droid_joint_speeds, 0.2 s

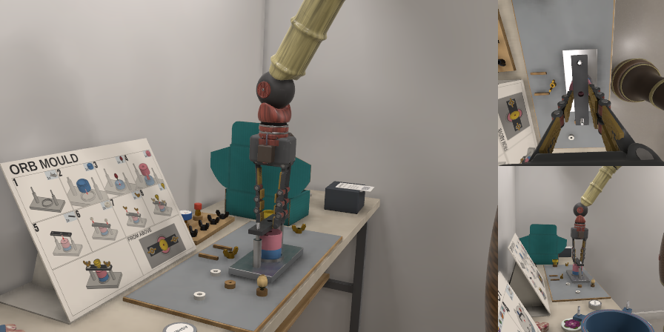R joints -13 43 25 79 0 32 -107, 655 149 944, 1 0 -100, -86 -51 0, 32. Torso joints 417. Camera -197 811 1259, 80 -57 -19, -57 -82 4

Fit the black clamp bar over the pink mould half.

[0.00, 0.04, 0.01, -0.02, 0.00, -0.03, 0.00, 0.82, 0.000]
